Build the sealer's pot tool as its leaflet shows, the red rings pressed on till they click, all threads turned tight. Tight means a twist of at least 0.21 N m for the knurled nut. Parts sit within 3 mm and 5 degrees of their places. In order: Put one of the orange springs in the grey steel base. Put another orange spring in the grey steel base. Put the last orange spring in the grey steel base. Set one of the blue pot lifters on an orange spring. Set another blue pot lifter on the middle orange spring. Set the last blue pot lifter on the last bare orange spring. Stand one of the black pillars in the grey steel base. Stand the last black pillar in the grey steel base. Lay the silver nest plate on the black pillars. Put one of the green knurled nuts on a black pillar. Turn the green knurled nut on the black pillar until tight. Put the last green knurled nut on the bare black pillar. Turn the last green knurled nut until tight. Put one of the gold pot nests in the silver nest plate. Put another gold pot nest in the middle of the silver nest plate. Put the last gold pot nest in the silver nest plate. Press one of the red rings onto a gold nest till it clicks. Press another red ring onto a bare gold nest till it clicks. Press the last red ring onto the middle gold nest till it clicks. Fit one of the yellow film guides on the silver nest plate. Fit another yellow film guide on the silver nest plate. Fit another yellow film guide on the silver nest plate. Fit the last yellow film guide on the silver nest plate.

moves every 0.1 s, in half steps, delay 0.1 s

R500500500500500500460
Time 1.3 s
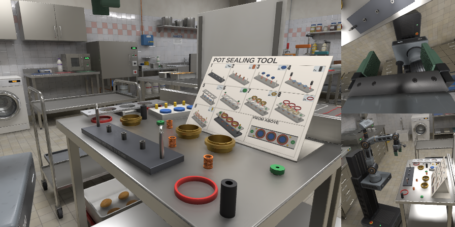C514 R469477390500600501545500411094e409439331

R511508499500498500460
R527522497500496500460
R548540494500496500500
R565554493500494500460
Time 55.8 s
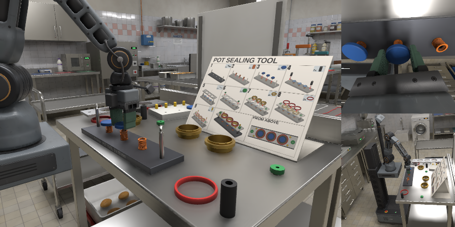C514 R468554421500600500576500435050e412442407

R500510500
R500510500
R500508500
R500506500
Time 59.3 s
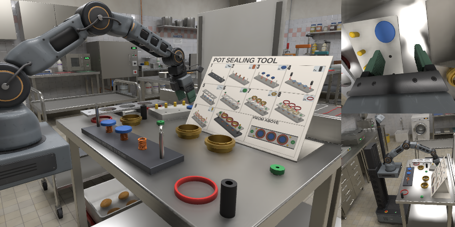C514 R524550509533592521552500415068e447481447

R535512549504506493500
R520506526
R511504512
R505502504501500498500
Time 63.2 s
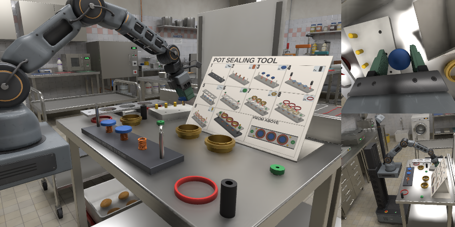C514 R519545496539589521547500412051e441466439

R457492397499504502500
R459492398499504502500
R459494398499506502500
R462496398499506502500
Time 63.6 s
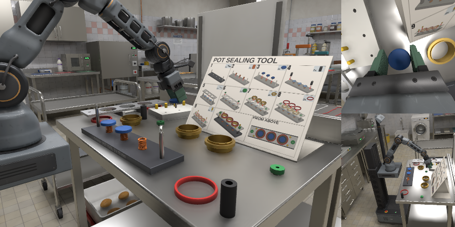C514 R509543472540590520544500410051e430451424

R464498395499504502500
R466500396499504502500
R466502396500506500500
R469502396
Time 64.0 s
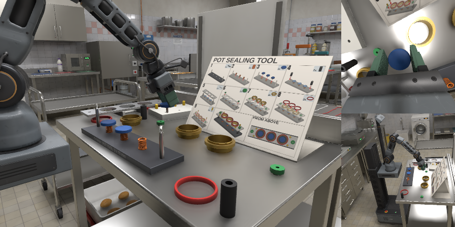C514 R503543452540590518541500409051e423446416

R470504394499504502500
R469506396499506502500
R467508395
R467508395500504500500
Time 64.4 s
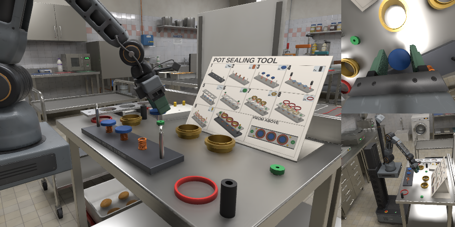C514 R496544430541590517537500407051e415442408

R469510399500504500500
R471512406500506500500
R475512425
R482510447
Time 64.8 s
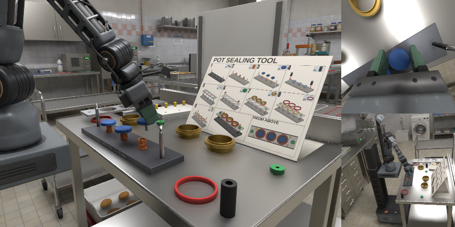C514 R489546408542590515534500406051e409441402

R491508471
R497504485
hold
hold
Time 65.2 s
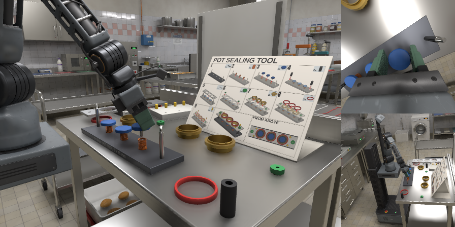C514 R487547404541590515534500406051e409441401

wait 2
R501504498
R501508498
R501510498
R500510500
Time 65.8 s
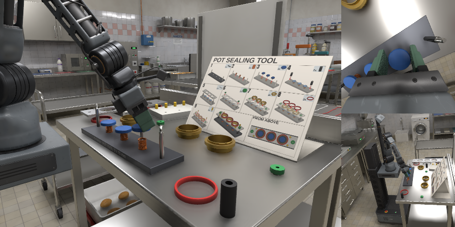C514 R488548404541590515534500406051e410441401

R500508500500502500500
R500508500
R500510500
R500510500
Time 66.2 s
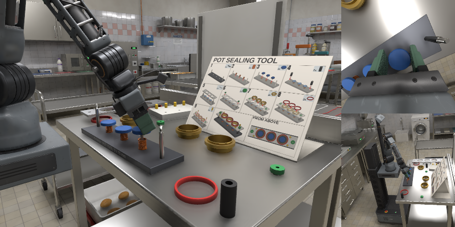C514 R488550404541590514533500406051e412441401

R500510500
R500510500
R500510500
R500510500
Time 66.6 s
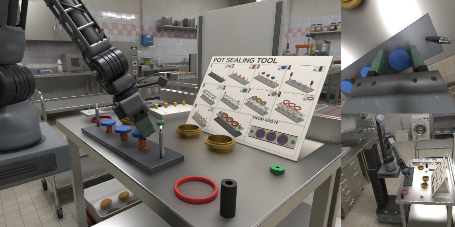C514 R488552404541590514533500406051e414442401

R500510500
R500508500
R500506500
R500504500500500500510
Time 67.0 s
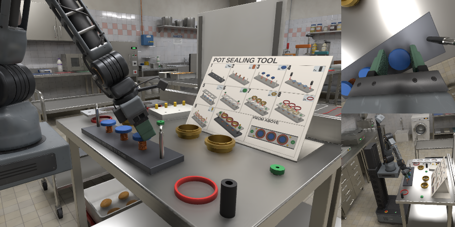C514 R488554404541590514533500406051e415442401

R500502500500500500509
hold
hold
hold
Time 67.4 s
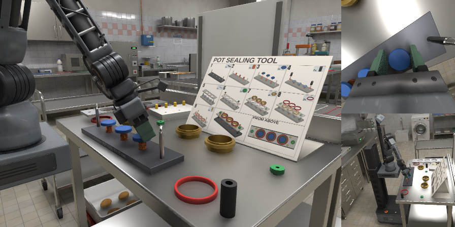C514 R488555404541590514533500406051e416442400

hold
hold
hold
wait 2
R500486500
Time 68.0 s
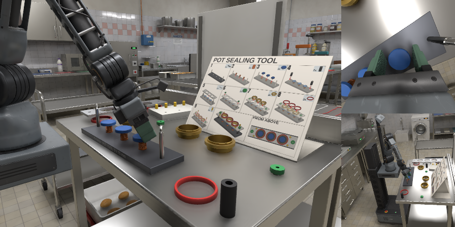C514 R488555403541590514533500406060e416442400

R501470498500500500486
R506452490499500502500
R514440475499500504500
R529438451496500510500
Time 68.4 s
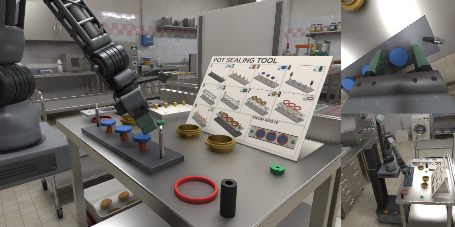C514 R489547402541590514533500406060e411441401

R542444430495500515500
R553466414493500518500
R557486407493500518500
R560502404493500518500
